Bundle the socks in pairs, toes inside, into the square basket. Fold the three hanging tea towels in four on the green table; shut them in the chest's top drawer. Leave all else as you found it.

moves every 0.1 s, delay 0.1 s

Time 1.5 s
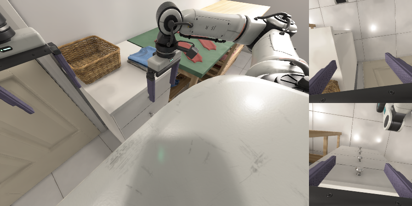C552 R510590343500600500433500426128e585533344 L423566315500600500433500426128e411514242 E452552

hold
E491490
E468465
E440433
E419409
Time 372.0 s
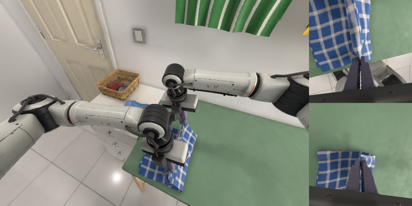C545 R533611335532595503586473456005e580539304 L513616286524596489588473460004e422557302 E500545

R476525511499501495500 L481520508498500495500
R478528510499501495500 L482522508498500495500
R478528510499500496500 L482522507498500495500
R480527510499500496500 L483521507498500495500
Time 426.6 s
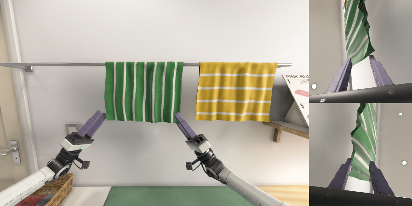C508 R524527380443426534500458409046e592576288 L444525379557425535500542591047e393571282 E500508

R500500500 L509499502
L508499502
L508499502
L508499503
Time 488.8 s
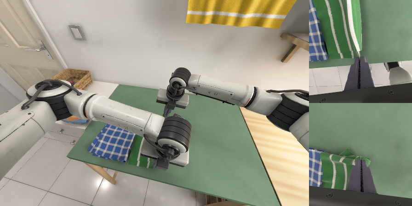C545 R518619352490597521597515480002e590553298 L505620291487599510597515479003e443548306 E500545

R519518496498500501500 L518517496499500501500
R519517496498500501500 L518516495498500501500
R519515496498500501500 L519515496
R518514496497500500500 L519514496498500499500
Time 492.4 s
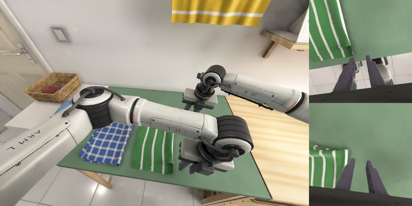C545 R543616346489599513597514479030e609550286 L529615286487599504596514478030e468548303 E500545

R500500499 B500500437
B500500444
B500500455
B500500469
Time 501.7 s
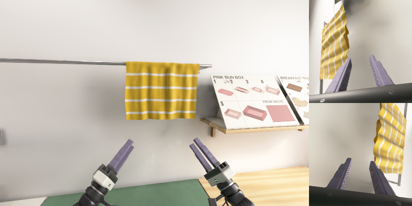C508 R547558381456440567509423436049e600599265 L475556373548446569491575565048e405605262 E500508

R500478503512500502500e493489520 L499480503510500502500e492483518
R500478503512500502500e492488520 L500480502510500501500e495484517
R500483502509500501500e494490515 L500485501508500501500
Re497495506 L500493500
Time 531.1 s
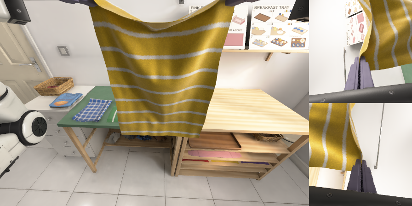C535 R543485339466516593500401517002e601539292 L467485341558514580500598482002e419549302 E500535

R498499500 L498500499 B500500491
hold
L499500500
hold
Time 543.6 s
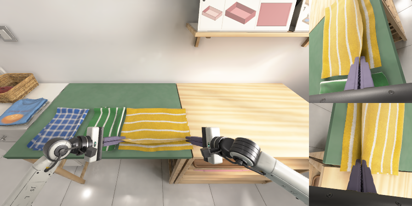C545 R543633324466577554501443582010e620583236 L462633325557567547499557418002e401601223 E500545

L500499501
R500499501
R500499500 L499500500
R503499496 L497500497
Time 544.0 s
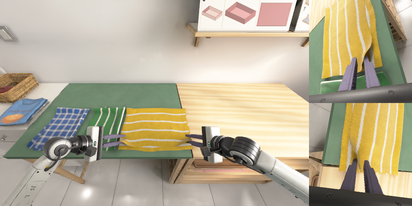C545 R543632325466577554501443582017e620583236 L462633325557568546499557418017e400601224 E500545

R506499492 L494499493
R507500491 L493499491
R507500491 L493499491
R507500491 L493500491
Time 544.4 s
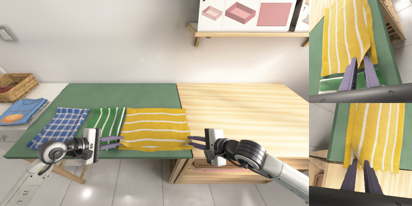C545 R546632321466577554501443582017e623579233 L459632322557568547499557418017e398599220 E500545

R507499491 L494500491
R507499491 L493499491
R507498492500500500507 L493498491500500500507
R509490493 L492490493
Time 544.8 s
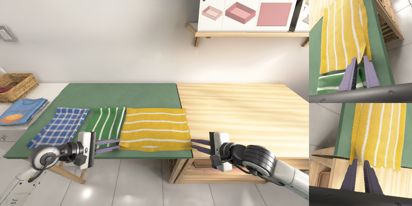C545 R549632317466577554501443582017e627574229 L455632318557567547499557418017e396597215 E500545

R511482494500500500515 L490482494500500500515
R511479494 L489479494
R510479495 L490479495
R506487497 L494487497
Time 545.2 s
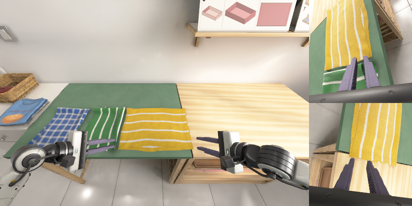C545 R554623314466577554501443582032e633562229 L451623315557567547499557418032e391593213 E500545

hold
L500500500
hold
R500500500
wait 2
R498497510498505501500 L509498503498496500500e507508507
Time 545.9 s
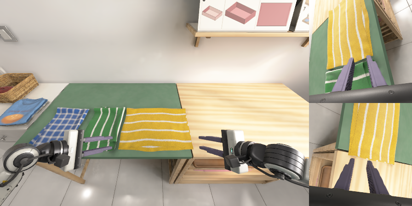C545 R554622314466577554501443582032e634560229 L450622315557567547499557418032e391592213 E500545

R495494520496509501503 L518496506495492500503e512514515
R494493524495511502500 L522495507494491501500e514515521
R494493524495512502500 L523495507494490501500
R493493524495513502500 L524495506494489501500
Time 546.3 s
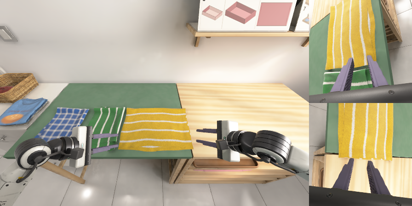C545 R552619324473580554516449584035e625576237 L459620318550572548510550414035e397599221 E500545

R493494525495514502500 L525495505493489501500
R493494526495514503500 L525495504493489500500
R493494525495514503503 L525496504493489500503
R493495524495515502500 L525497503492488501500
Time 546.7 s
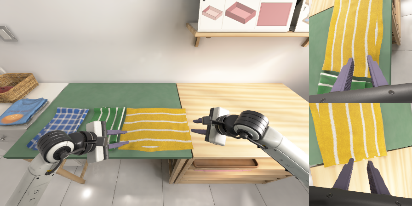C545 R549616335480583552536457583038e614586252 L471618320541578548525541412038e409606233 E500545

R493496523494516502500 L525497502492488501500e530508531
R492496520494516503500 L525497501492488500500e524503532
R492496518494515503503 L524498501492487500503e521500533
R492498515494516503500 L524498501492487501500e522497533
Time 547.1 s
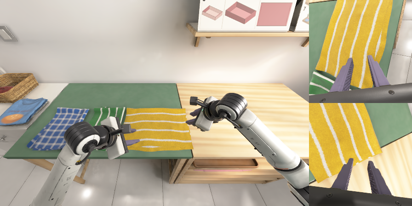C545 R546614344489587547557467575041e601589266 L482617320531584545542531415041e421608248 E500545

R492498511494516503500e483494523 L523499500491487501500e520494534
R493499507494516502500e492487523 L522500499491487500500e517492534
R493500505494517503500e495485522 L522500498492487500500e517491531
R493501504494517503500e495485520 L521501496492487501500e519491527
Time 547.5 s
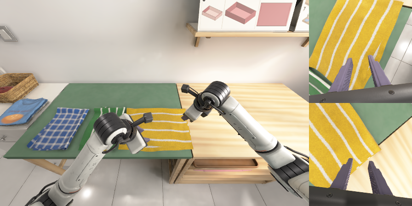C545 R542614348496591540576476560041e596585276 L492617320520590539558521422041e429604262 E500545

R493502503494516503500e494485518 L520501494492487501500e520490524
R493503503494516503500e493487516 L520502492491487500500e511485528
R493504503494516503500e491489515 L520503489491487500500e500477536
R493505503494516503500e490490513 L518504487491487500500e499474535
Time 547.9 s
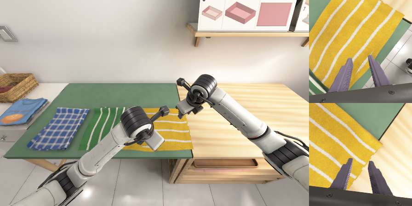C545 R539616350502595532590485541041e592579284 L501618316512594531573513433041e435597276 E500545

R493505502494515503500e491491512 L517504485491487500500e504477528
R494505502494515503500e492491511 L517505483492488500500e508482521
R494507502494515503500e492491510 L515506482492488500500e510486515
R494507502494515503500e493491509 L514506481492488500500e512489511
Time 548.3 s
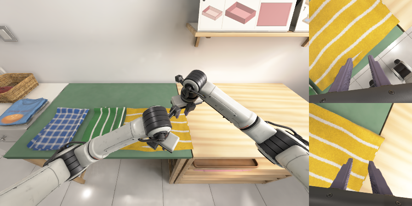C545 R536618351504598522598492519041e588575289 L508620309505598521585507448041e438589286 E500545

R494507501495515503500e493492508 L514506480492488500500e513492508
R495508501495514503500e492497505 L513506479492488500500e513495504
R495509501495513503500 L512506479493489500500e512497502
R495509500495513503500 L511506480493490500500e511498501
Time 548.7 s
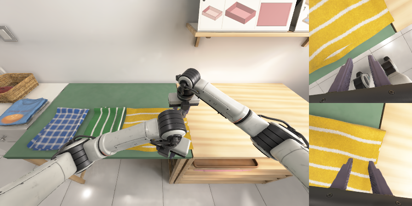C545 R534622351503599513600497498041e584573292 L514623300502599511593502464041e444586288 E500545

R496509500495512502500 L510507480493490500500e509498501
R495509500496511502500 L509507481494491500500e507497501
R496508500497510502500 L507507483495492500500e505497502
R498505500498506501500 L505504489497495500500
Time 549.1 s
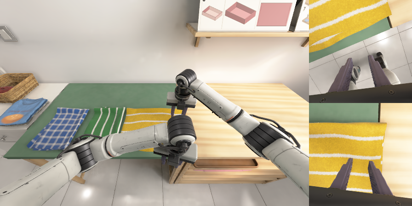C545 R532626351502600506598500480041e580575293 L517626292500600502597500477041e447585289 E500545

hold
hold
hold
R500500500500500500500
B509500500
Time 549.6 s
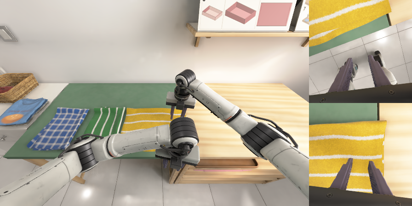C545 R532626351502600505598500479041e579574293 L518626291500600501598500479041e448585288 E500545

B525500500
L500501502499500500500 B539500500
L500501503 B544500500
B539500500
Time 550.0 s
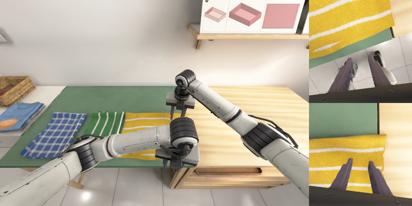C546 R532626351502600505598500478041e579574292 L518626290500600500598500479041e447585288 E500545

B525500500
B509500502
B499500514
B497500532
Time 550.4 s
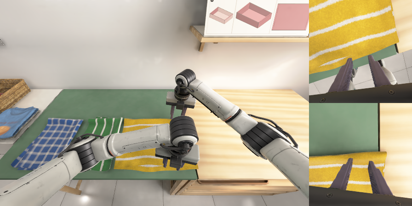C545 R532626351501600505598500479041e579574293 L518626291500600500598500479041e447585289 E500545

R498500501 L498500500 B499500547
B500500553
B500500551
B500500539
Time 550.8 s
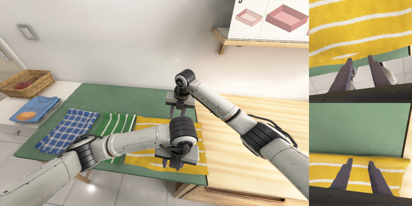C545 R532626351502600505598499479041e579574293 L518626291500600500598500479041e447585288 E500545

B501500521
hold
R502500500 L501500500
L501500500
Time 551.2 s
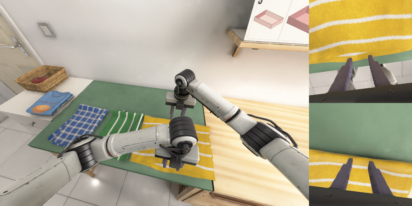C545 R532626351502600505598499479041e579574293 L518626291500600500598500479041e447585288 E500545

hold
hold
R500507501 L500507499e496497503
R500513502499500500500 L500513498e493494506
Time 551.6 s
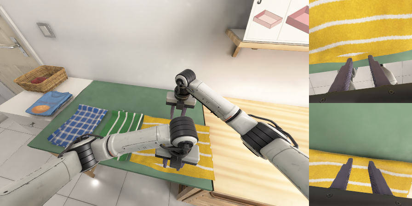C545 R532627352501600505598500479041e579575293 L518627290500600500598500479041e447585289 E500545

R499516503498500501500 L499515499e492493507
R499515503 L499515499e493493506
R500515503499500500500 L500515498e494492506
R500514503499500500500 L500514498e495492506
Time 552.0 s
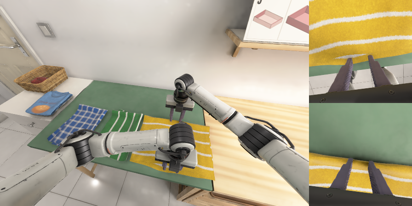C545 R532634353501600502598500479041e577576292 L518634290500600500598500479041e444581292 E500545

R500509501 L499509500e497495504
hold
hold
hold
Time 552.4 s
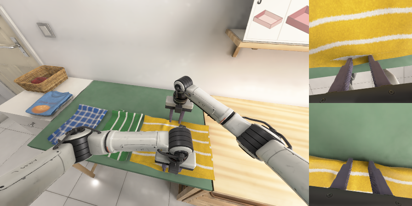C545 R531636354500600502598501479041e576576292 L518636290500600500598500479041e443580293 E500545

hold
R501503499 L500501500
R501504499 L500502500
L500502500
R501504499 L500502500
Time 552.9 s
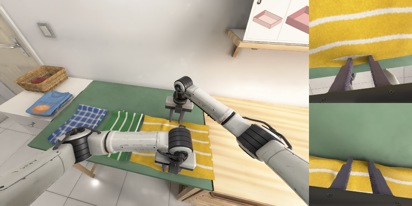C545 R531636354500600502598501479041e576576293 L518637290500600500598500479041e443580293 E500545

R501505499 L500502500
hold
L500503500
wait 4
R502504498499500499495 L500503500500500500496
R502504498498500498500
R502505498498500498490 L500503500499500500490
hold
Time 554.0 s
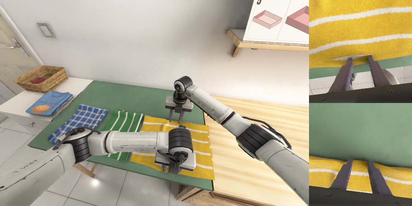C545 R532637353501600501598500479031e576576293 L518637290500600500598500479032e443580293 E500545

hold
L500502500
R500503500500500499495 L500502500500500500494
L500503500
hold
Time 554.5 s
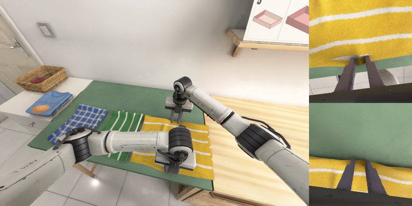C545 R532637354501600501598499479027e576576293 L518637290500600500598500479026e443580293 E500545

hold
R501504500499500500494 L500503500500500500494
hold
hold
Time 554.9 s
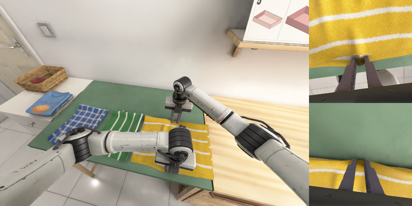C545 R531637354501600501598499479021e575576293 L518637290500600500598500479021e443580293 E500545

hold
R502504499500500499494 L500503500499500500494
hold
hold
R502504500500500500500
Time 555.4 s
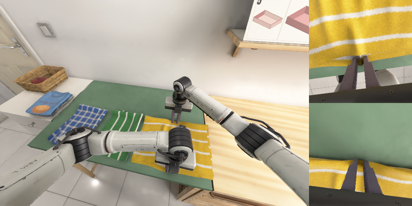C545 R531637354501600501598499479016e575576293 L518637290500600500598500478016e443580293 E500545

R502505500500500500494 L500503500500499500494
hold
R502504499
hold
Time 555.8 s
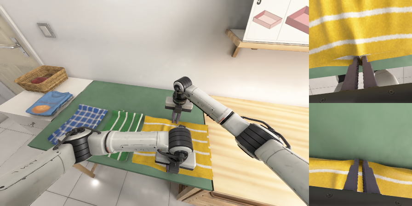C545 R531637354501600501598500479011e576576293 L518637290500600500598500479011e443580293 E500545

R501504499499500499497 L500502500500500500497
hold
L500503500
R502504499500500500500
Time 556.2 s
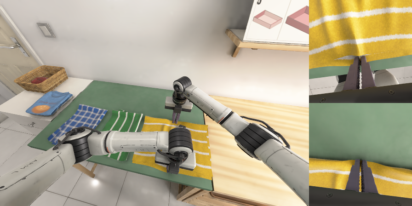C545 R531637354501600501598499479006e575576293 L518637290500600500598500479006e443580293 E500545

R502504499500500500495 L500503500499500500495
hold
R501505500
hold
R501504500
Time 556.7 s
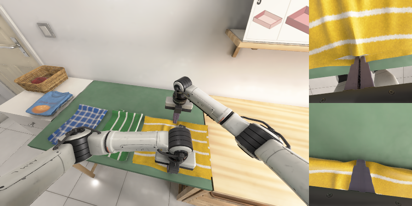C545 R531637354501600501598499479000e576576293 L518637290500600500598500479003e443580293 E500545

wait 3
L500502500
R501503500
L500503500
hold
hold
R501499500 L500498500
R501495500501500500500 L500494499
R501490500502500500500 L500490500
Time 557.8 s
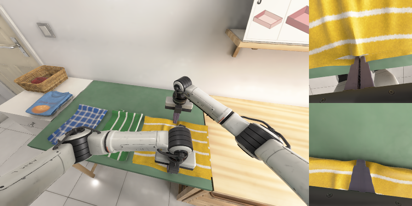C545 R532636353501600501598499479000e576576293 L518636289500600499598500479003e443580293 E500545

R500488499 L500488500e502490507
R500489500501500500500 L501489499500501500500e502486509
R501490501501501500500 L501491499e502488507
L500494500
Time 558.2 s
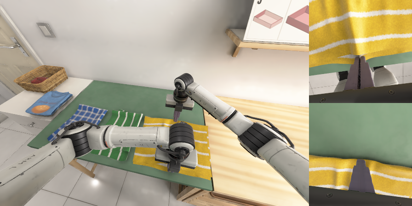C545 R532631353501600503598500478000e578575293 L518631289500600500598500478003e444575296 E500545

R500499500500500500500
hold
hold
R499499497500500500515
R498499496500500500531
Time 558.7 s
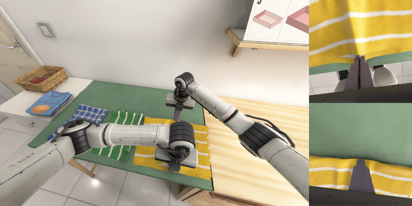C545 R532631353501600503598500478000e578575293 L518630290500600500598500478003e444575296 E500545

R499500495499500500500
R499500495499500500538
R499499495
R499500496499499500500
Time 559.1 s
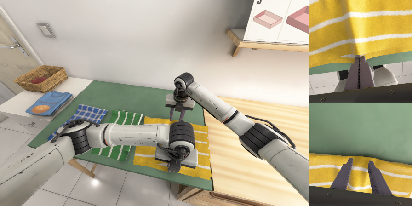C545 R531630351501600503598500478046e578575292 L518630290500600500598500478003e444575296 E500545

R499504497
R499508499
R500510500
R500510500
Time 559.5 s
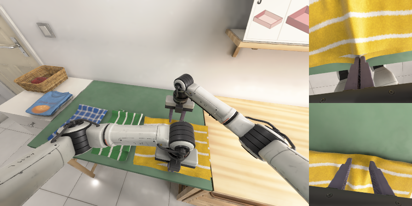C545 R531633350501600502598499479046e578576292 L518630290500600500598500478003e444575296 E500545

R500509500
R500508500
R500505500
R500502500
